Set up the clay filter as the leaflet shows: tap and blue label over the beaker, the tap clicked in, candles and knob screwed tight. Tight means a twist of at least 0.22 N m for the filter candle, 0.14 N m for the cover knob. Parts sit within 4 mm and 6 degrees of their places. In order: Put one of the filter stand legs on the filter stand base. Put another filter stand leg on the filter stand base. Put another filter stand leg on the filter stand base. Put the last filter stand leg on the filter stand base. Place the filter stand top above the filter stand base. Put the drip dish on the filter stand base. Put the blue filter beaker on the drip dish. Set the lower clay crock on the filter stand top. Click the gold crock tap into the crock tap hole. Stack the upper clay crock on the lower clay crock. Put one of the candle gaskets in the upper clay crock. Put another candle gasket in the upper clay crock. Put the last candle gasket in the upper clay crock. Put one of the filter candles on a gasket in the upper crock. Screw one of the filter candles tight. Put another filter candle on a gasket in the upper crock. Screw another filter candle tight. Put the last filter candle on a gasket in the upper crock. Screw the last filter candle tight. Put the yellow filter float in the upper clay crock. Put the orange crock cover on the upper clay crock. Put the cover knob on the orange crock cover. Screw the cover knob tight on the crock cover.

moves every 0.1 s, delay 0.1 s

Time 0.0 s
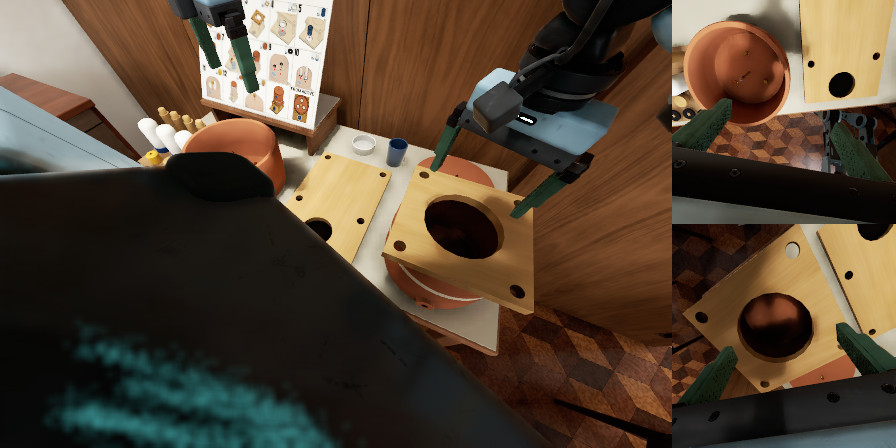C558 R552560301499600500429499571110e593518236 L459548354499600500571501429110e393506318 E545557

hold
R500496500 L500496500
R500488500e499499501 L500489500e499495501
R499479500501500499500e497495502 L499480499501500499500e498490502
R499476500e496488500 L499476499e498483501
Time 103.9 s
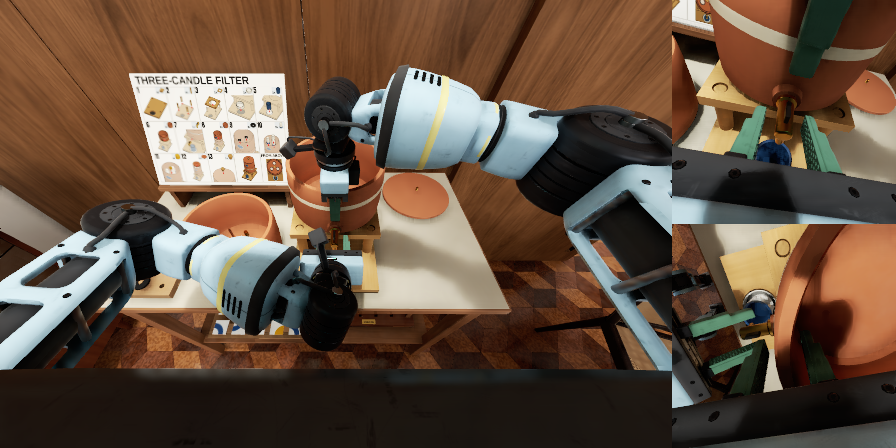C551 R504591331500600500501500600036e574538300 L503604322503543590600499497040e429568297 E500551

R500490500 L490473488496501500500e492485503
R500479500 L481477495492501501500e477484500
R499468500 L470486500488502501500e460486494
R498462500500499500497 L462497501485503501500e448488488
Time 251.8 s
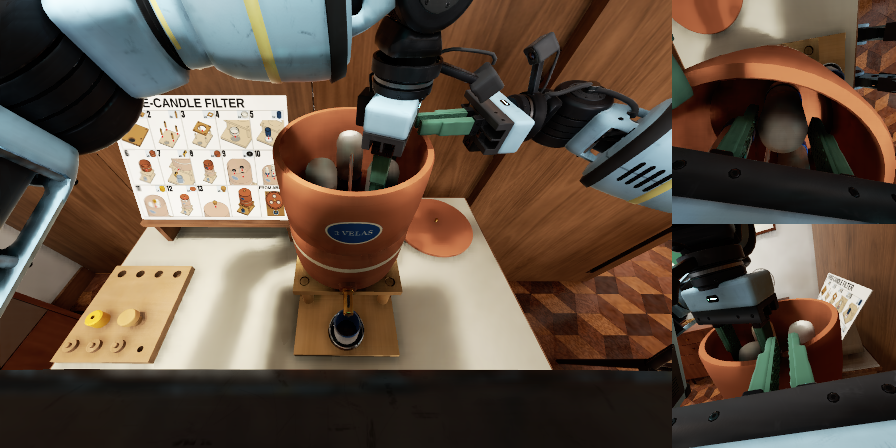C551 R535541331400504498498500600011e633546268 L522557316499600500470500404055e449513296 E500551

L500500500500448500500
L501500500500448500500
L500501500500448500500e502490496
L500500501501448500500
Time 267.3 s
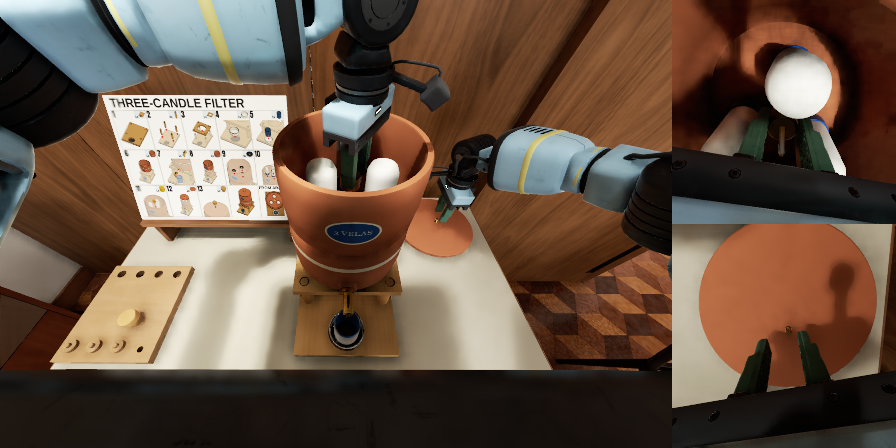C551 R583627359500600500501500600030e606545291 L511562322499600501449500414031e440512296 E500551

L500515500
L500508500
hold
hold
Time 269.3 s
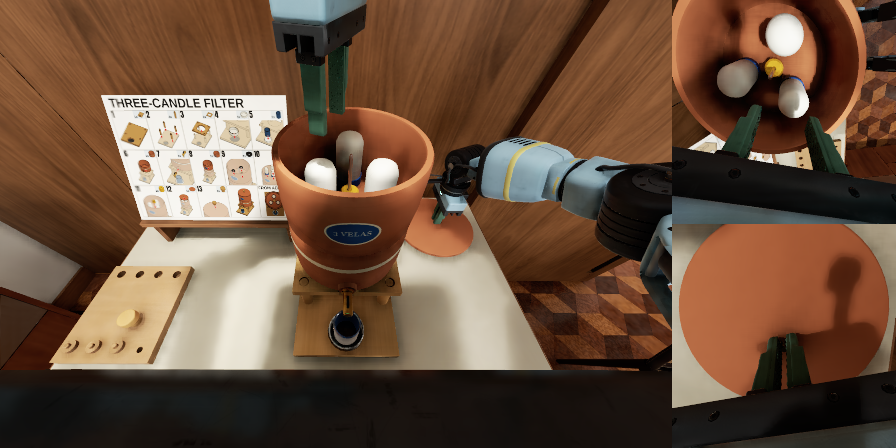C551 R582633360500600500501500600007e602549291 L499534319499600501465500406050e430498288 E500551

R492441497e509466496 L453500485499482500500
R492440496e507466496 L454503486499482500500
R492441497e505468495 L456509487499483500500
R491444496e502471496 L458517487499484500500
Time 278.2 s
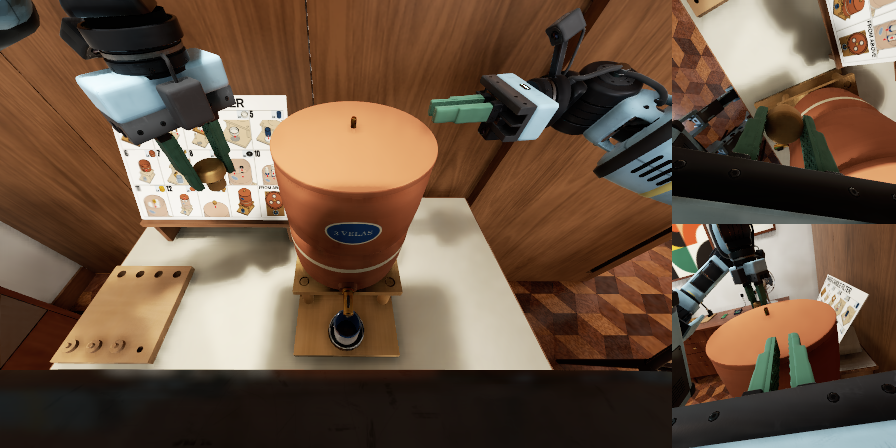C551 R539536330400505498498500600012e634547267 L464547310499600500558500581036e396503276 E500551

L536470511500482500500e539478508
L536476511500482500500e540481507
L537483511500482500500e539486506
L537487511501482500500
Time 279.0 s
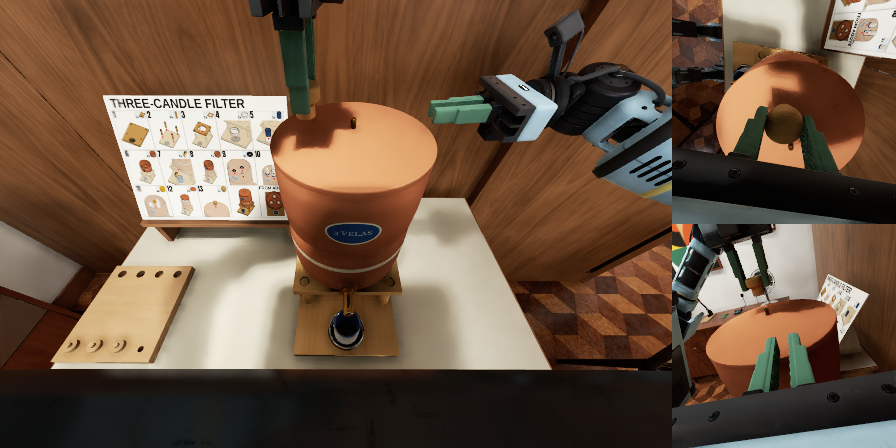C551 R539536331400505498498500600012e634547267 L496529319498600500506500600036e432490283 E500551

L529493509501486500500
L521494506501490499500
L510497503500494499500
L502499501500498500500
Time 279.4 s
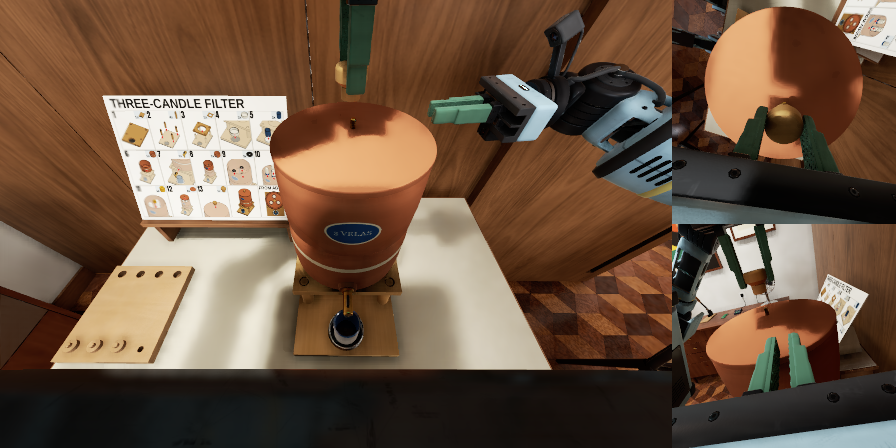C551 R539536331400505498498500600012e634547267 L509525323499600500484500599036e447490283 E500551

Le502497497
hold
hold
L501505500
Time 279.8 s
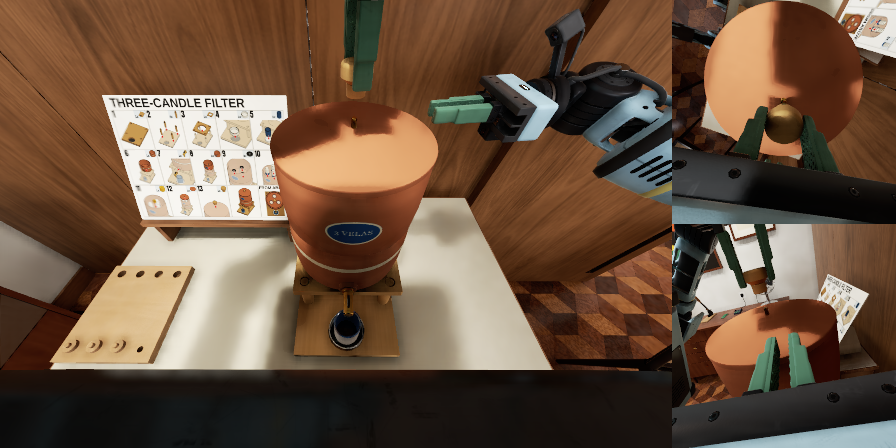C551 R539536330400505498498500600012e634547267 L510525323499600500482500598036e448489282 E500551

L501511500
L500514500
R500500500 L500514500
L500513500
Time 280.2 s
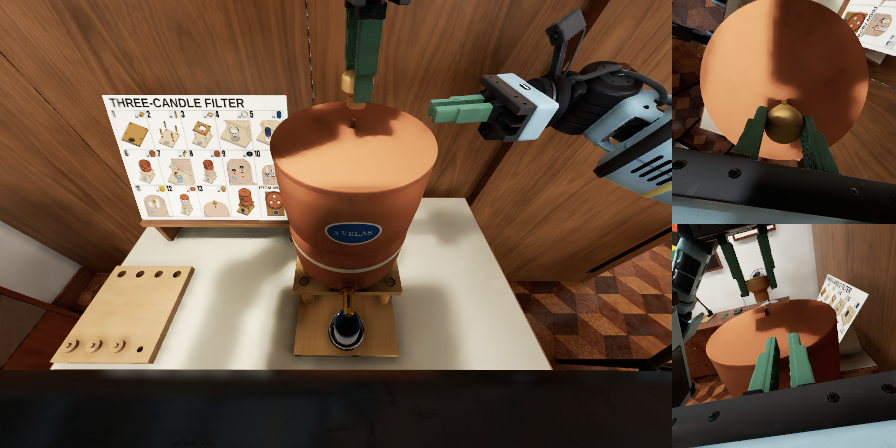C551 R539536330400505498498500600012e634547267 L510529323499600500482500598036e447490283 E500551

L500511500
L500509500
L500508500
hold
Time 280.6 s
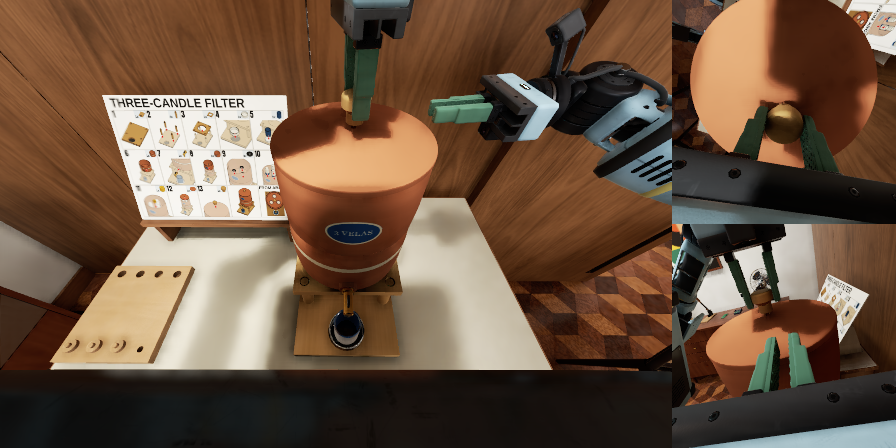C551 R539536330400505498498500600012e634547267 L510534323499600500482500598036e446492284 E500551

L501501500
hold
hold
R493501499 L501501500500508500507
R486502498 L500501500500518500500
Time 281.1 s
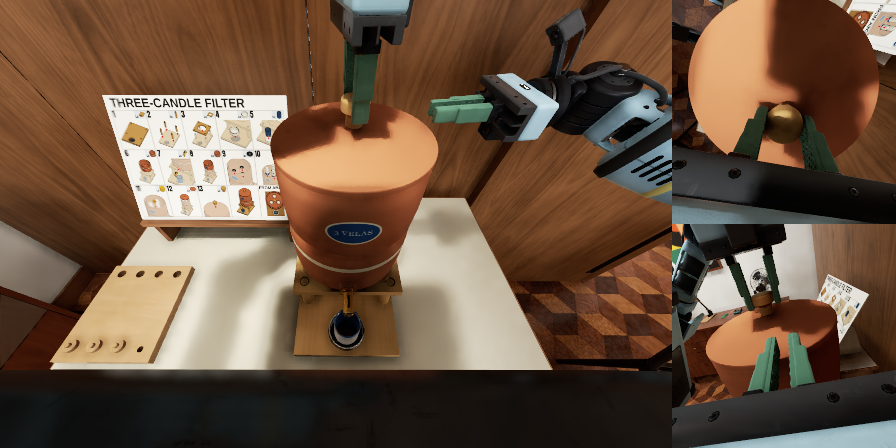C551 R539536330400505498498500600012e634547267 L510534323499600500482500598036e445492284 E500551

R485504498 L500501500500533500500e497504503
R488505498 L501501499500546500500
R494503499 L501501499500552500500
L501501499499553500500e498511507
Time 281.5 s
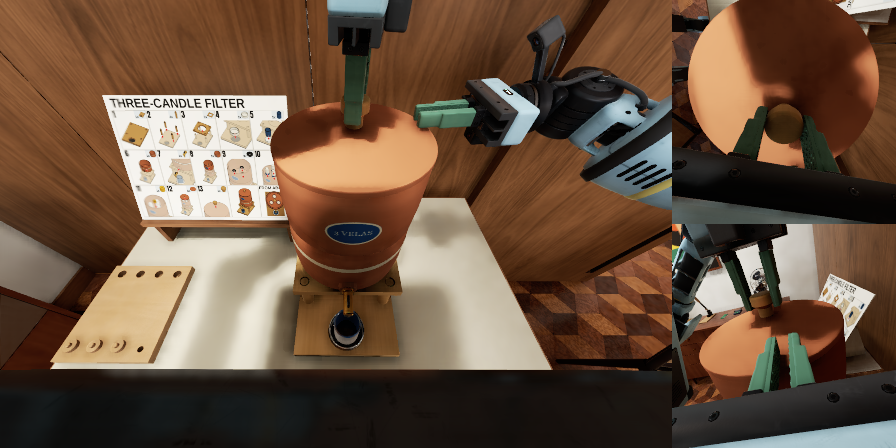C551 R533538330400505498498500600012e632548269 L510535323498600501529500596037e445494286 E500551

R500501500 L501501499499553500500
L501501499499554500500e499509506
L501501499499554500500
L501501499500553500500
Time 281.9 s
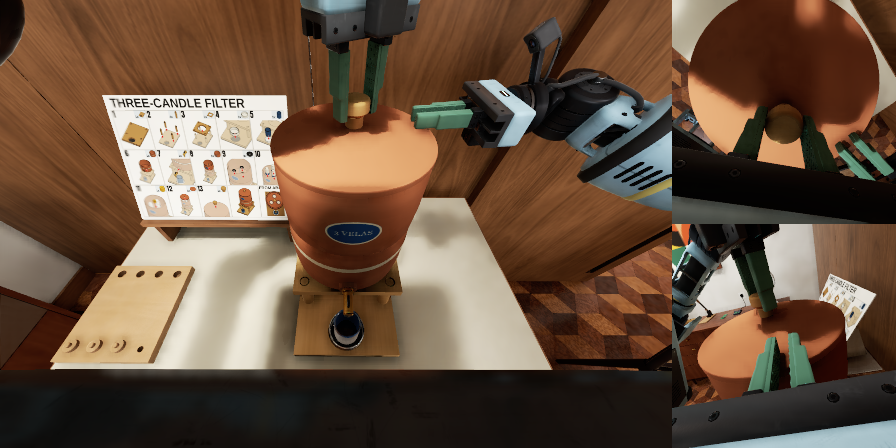C551 R533538330400505498498500600012e632548269 L510535323499600501589501545037e444499289 E500551

L501501499500553501500e501508504
L501500499499554501500
L501500499499554500500
L501500499499553500500e500508504
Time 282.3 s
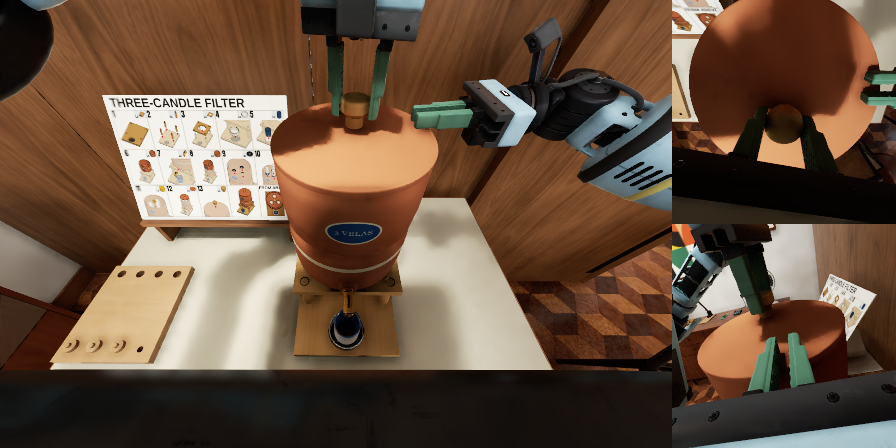C551 R533537329400505498498500600012e632548269 L510534323499600501594502467037e444502291 E500551

L501500499500553500500
L501500499500553500500e500504502
L500500499499554500500e500497499
L500500499499554501500
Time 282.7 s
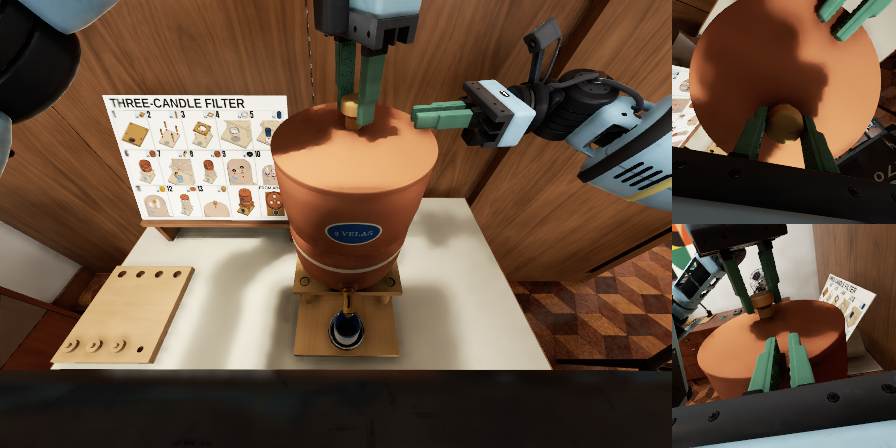C551 R533538329400505498498500600012e632548269 L510535323499600501532501405037e444505292 E500551

L501500499500553501500e501505502
L501500499500553500500e500498499
L501500499499553500500e499497498
L500500499499553501500
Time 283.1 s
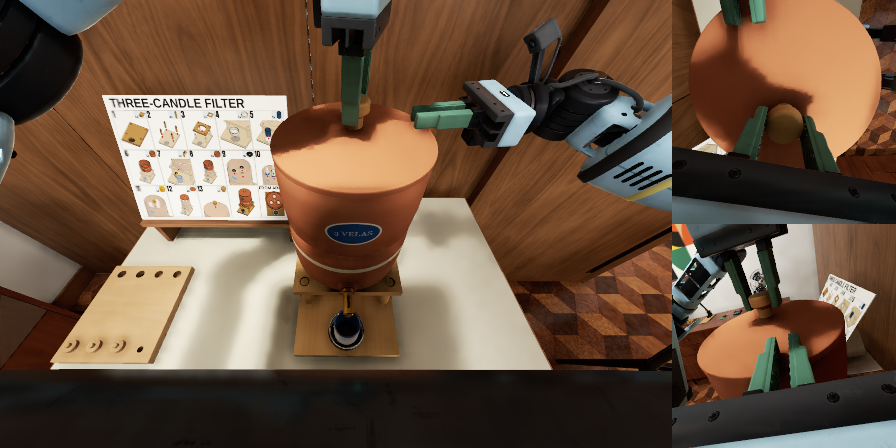C551 R533538330400505498498500600012e632548269 L510535323499600501454500411037e444505293 E500551

L500500499500554501500e500500500
L500500499500554500500e500496499
L500500499499553500500
L500500499499553501500e501501500
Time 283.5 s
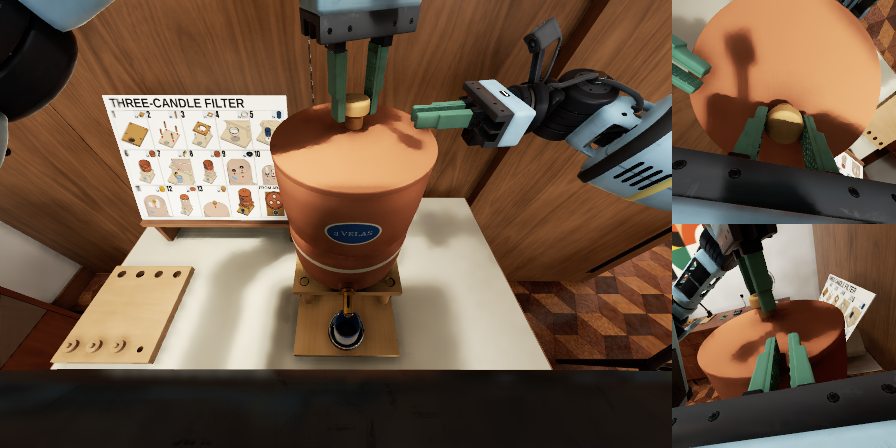C551 R533538330400505498498500600012e632548269 L510535323499600501407500463037e444505293 E500551

L500500499500553501500e501497499
L500500499500553501500
L500500500499553500500e502505503
L500500500499549500510
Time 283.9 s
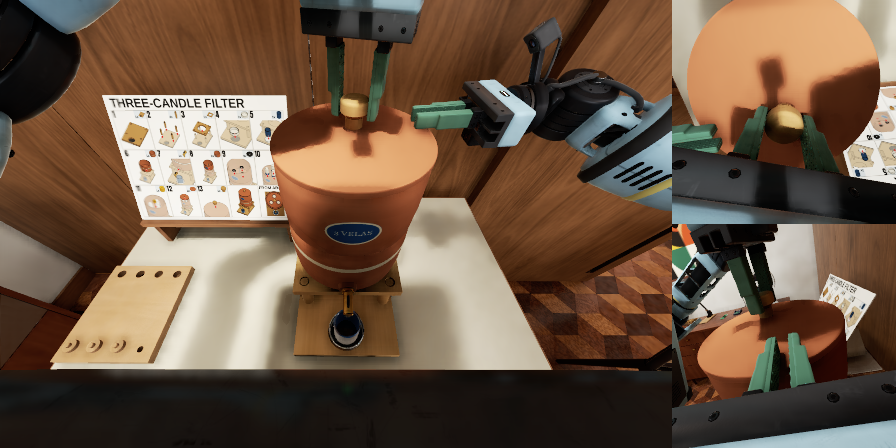C551 R533538330400505498498500600012e632548269 L510535323499600501409498542037e444506293 E500551

L500500500500530500508
L500500500500506500500e500498499
L500500500500478500500e499487494
L500500500500456500500e498484492
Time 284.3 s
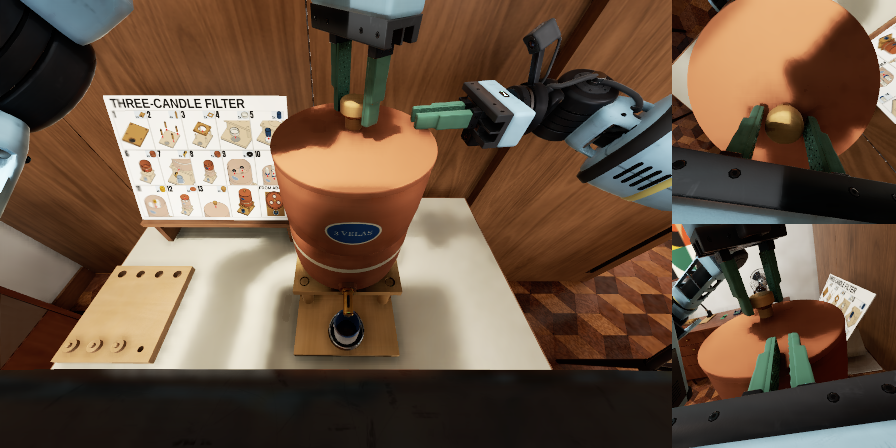C551 R533538330400505498498500600012e632548269 L510535323499600501436499577045e445507294 E500551

L500500500500447500500
L500500501500445499500
L500500501501445499500e498491495
L500500500500446500500
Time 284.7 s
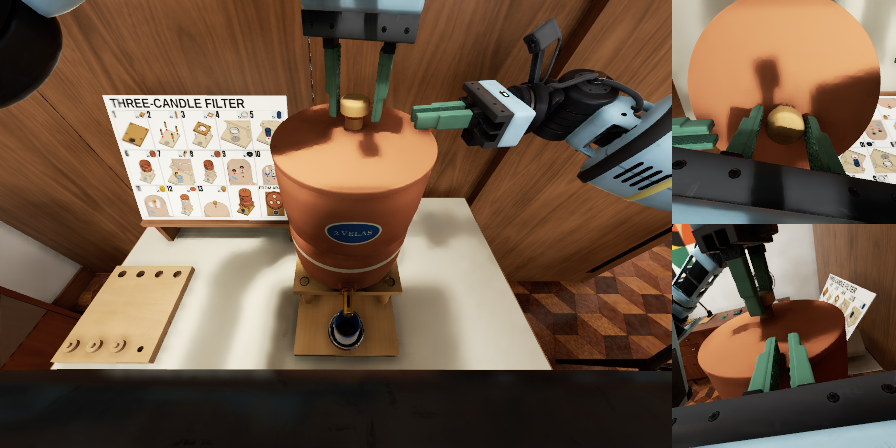C551 R533538330400505498498500600012e632548269 L510535323499600500401499513045e444502291 E500551

L500500500500446500500e501490494
L500500500500445500500
L500500500500445500500e501489493
L500500500500446500500
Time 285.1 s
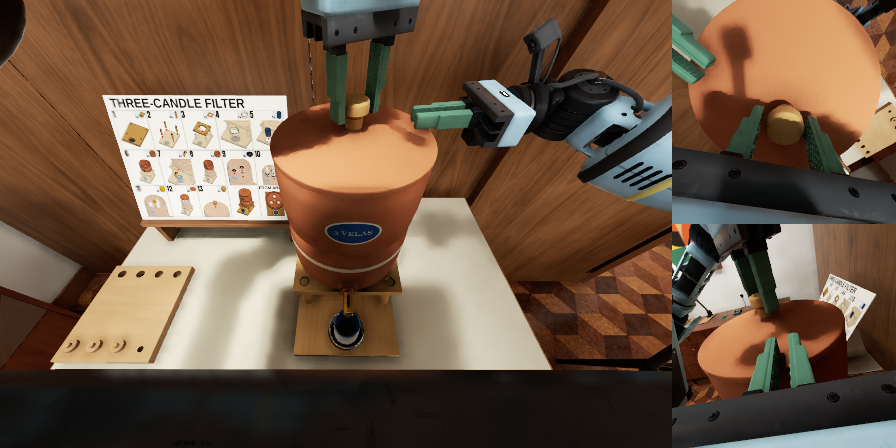C551 R533538330400505498498500600012e632548269 L510535323499600501424499435045e444498289 E500551

L500499500501447500500
L500500500501448499500
L500500500500447499500
L500500501500446500500e503491492
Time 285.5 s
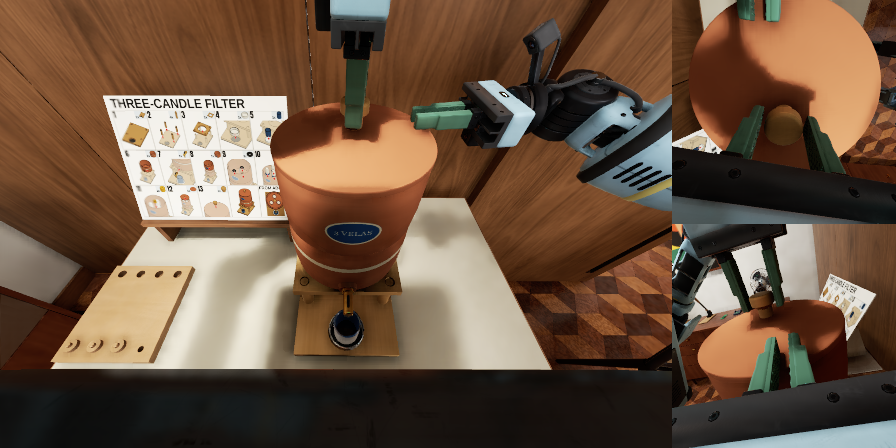C551 R533538330400505498498500600012e632548269 L510535323499600501495501400045e444494286 E500551

L500500501500446500500
L500500500500446499500e503488491
L500500500500446499500
L500500500500446500500e505489490
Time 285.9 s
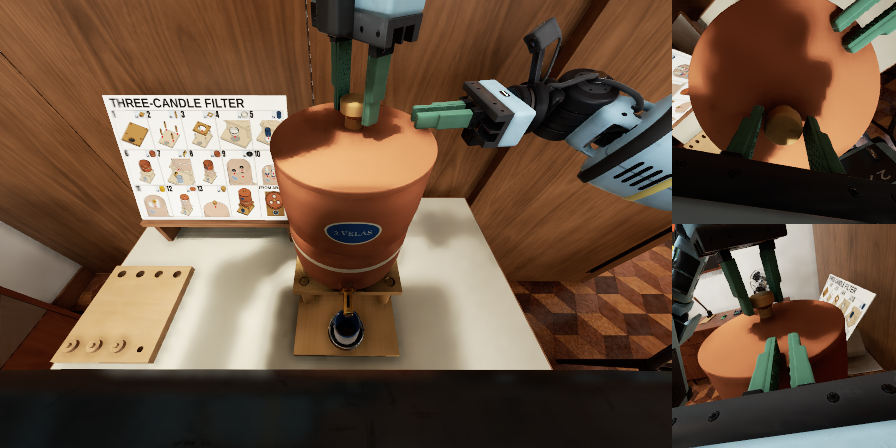C551 R533538330400505498498500600012e632548269 L510535323499600501570501429045e445490283 E500551

L500500500500446500500
L500499500501446500500e506489489
L499500500500447500500
L500500500500449499500
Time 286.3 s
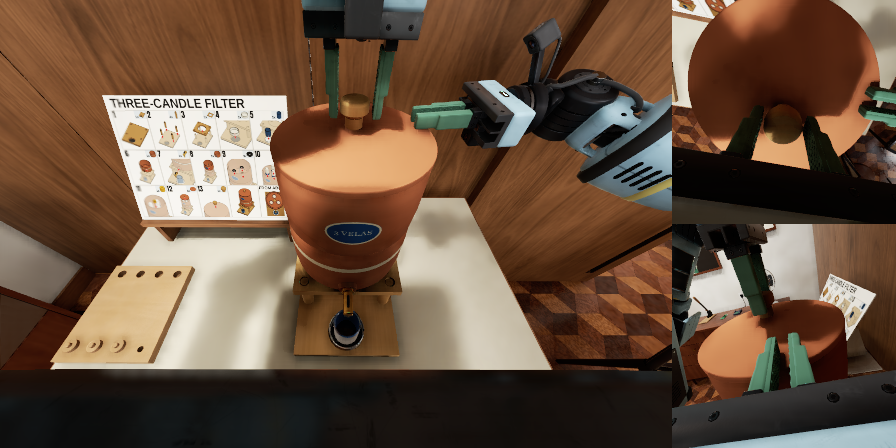C551 R533538330400505498498500600012e632548269 L510535323499600501600501504045e448485278 E500551

L500500501501451499500e500499499
L500500501501451500500e498502503
L500500501500450500500
L500500500500451499500e500499499
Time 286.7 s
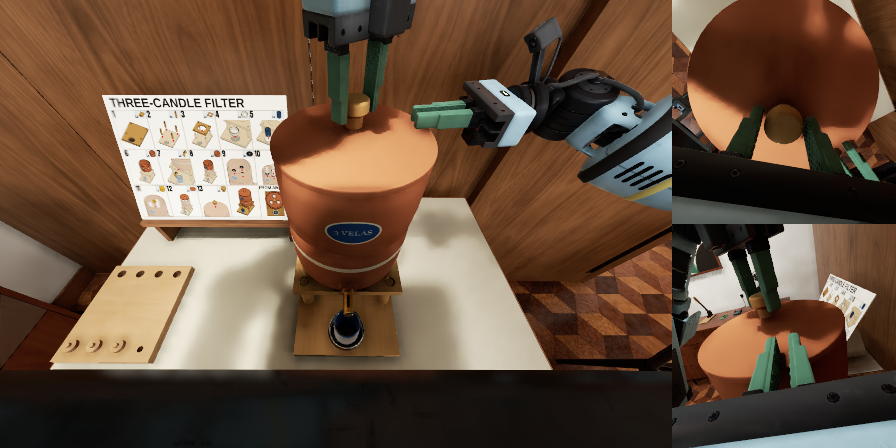C551 R533538330400505498498500600012e632548269 L510535323499600501569500573045e448484278 E500551

L500501499500451499500
L500500500500450500500
L500499501501455500500e503497497
L500500500500474500500
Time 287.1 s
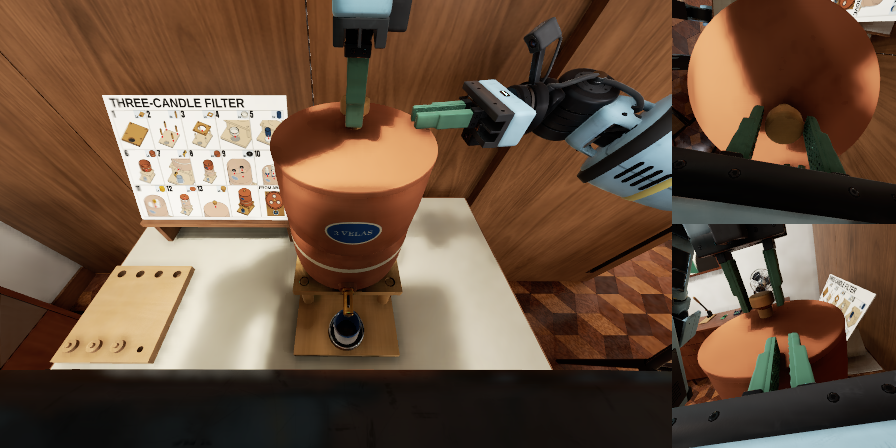C551 R533538330400505498498500600012e632548269 L510534323499600501491499600045e450483276 E500551

L499501500500492500500
hold
hold
L500500500500501500487e498503504
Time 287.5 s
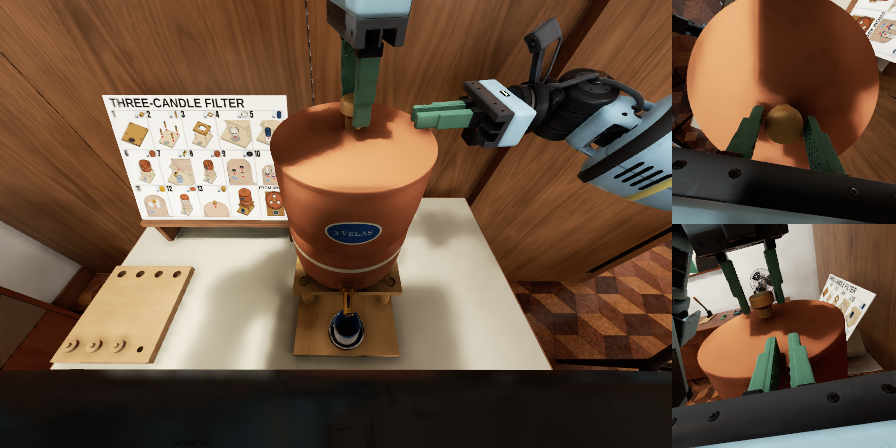C551 R533538330400505498498500600012e632548269 L510535323499600501476499597045e449483276 E500551

R500502500 L500500500500505500500e495507508
L500500500499523500500e491515516
R500503500 L500500500499543500500
L500500500500552500500
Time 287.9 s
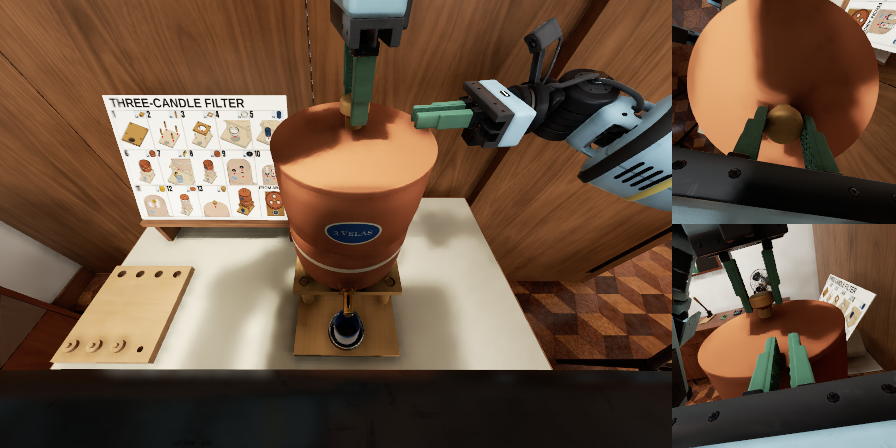C551 R533538330400505498498500600012e632548269 L510535323498600501492499600037e447486280 E500551

L500500500500553500500
L500500500499553500500
L500500500499553500500e499510508
L500500500499552500500
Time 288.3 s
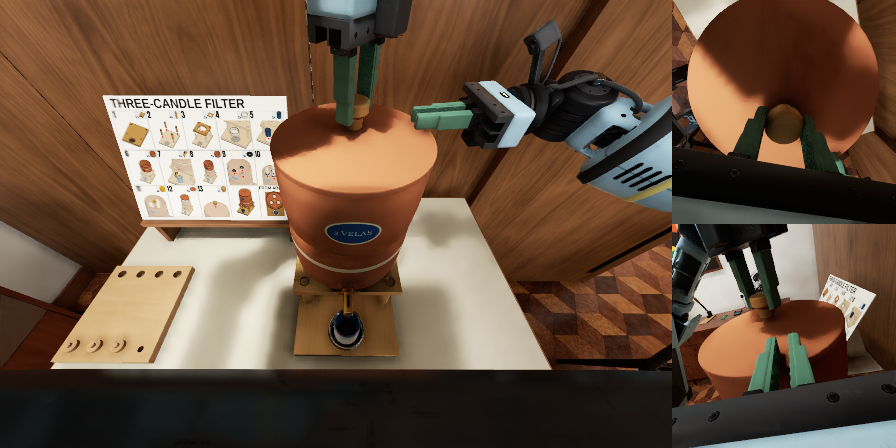C551 R533538330400505498498500600012e632548269 L510535323499600501566500575037e444493285 E500551

L500500500499551501500e500506504
L500500500500551501500
L500500500500552501500e501506504
L500500500499553501500
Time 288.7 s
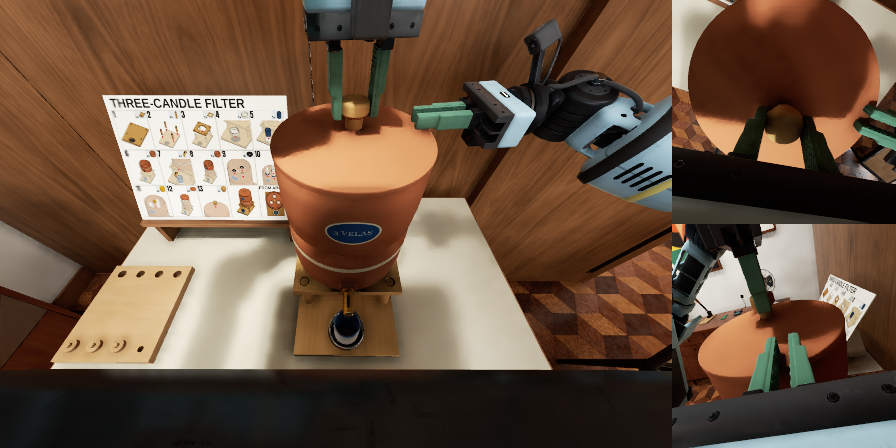C551 R533538330400505498498500600012e632548269 L510535323499600501600501506037e444496287 E500551

L500500500499554501500
L500500500500554501500e501507505
L500500500500553500500
L500500500500553500500
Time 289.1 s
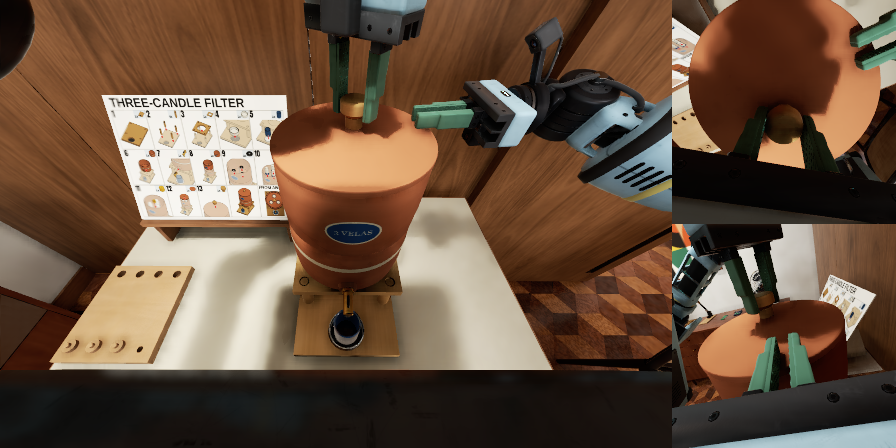C551 R533538329400505498498500600012e632548268 L510535323499600501572501431037e444499290 E500551

L500500500500553501500e501507504
L500500500500553501500
L501500500500553500500
L500499500499553500500e501507503
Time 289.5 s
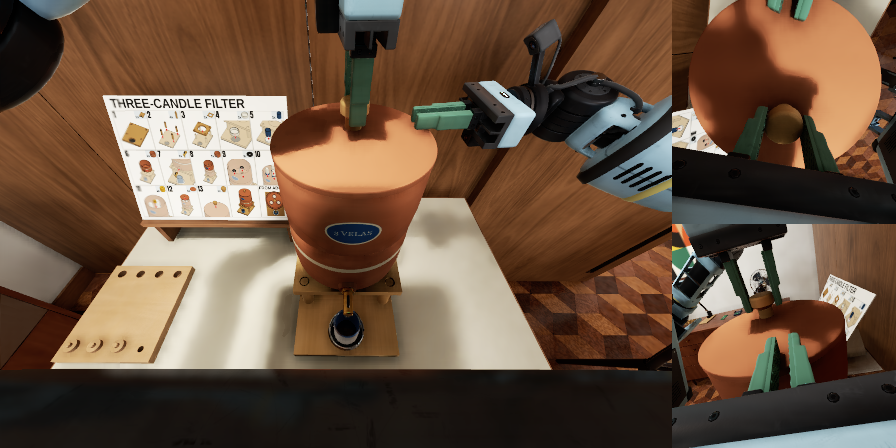C551 R533538330400505498498500600012e632548269 L510535323499600501489501401037e444505293 E500551

L500499500499553500500
L500500500500553501500e502506503
L500500500500554501500e500498499
L500500500499554500500e500495498
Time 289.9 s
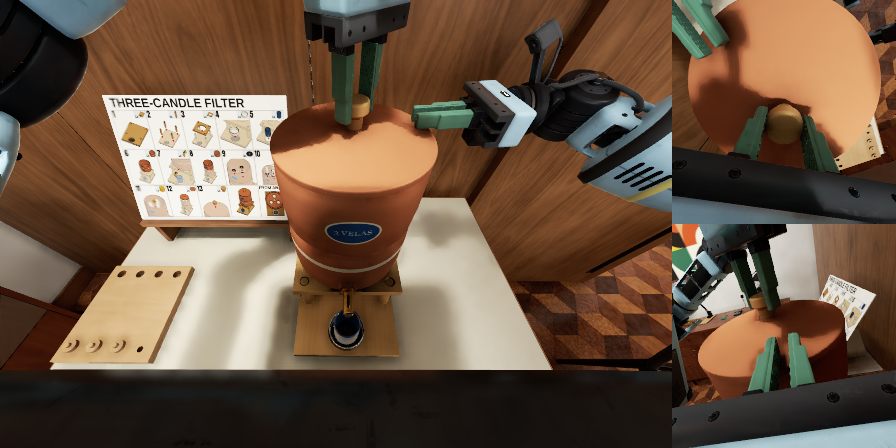C551 R533538329400505498498500600012e632548269 L510535323499600501427500432037e444507293 E500551

L500500500499553500500
L500500500500553501500e502504502
L500500500500553501500e500501500
L500500500500553501500
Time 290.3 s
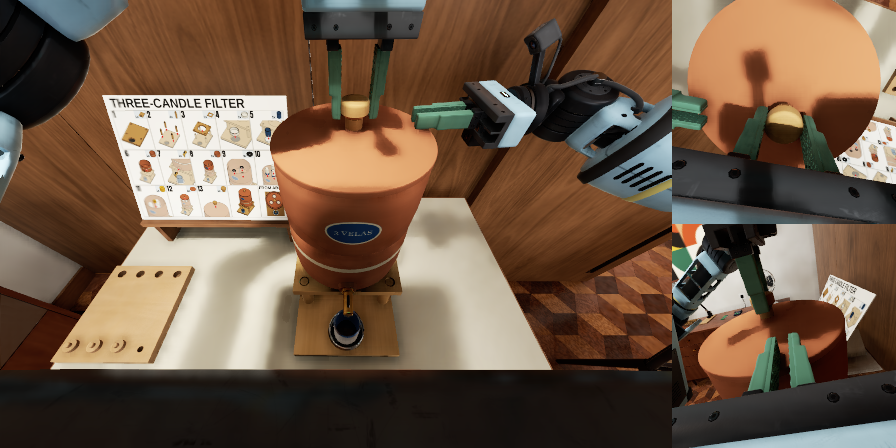C551 R533538330400505498498500600012e632548269 L510535323499600501400499507037e444507294 E500551

L500500500500551501510
L500500500500533500508e501501501
L500500501500509500500
L500499501500480500500e500493497
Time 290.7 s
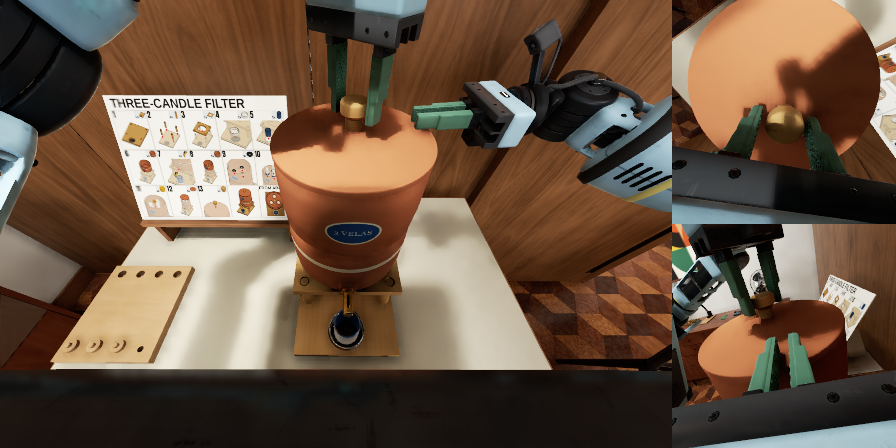C551 R533538330400505498498500600012e632548269 L510535323499600501427499569046e444508294 E500551

L500500500500457500500
L500500500500447500500e500491496
L500501501500446499500
L500500501500446499500e498492496
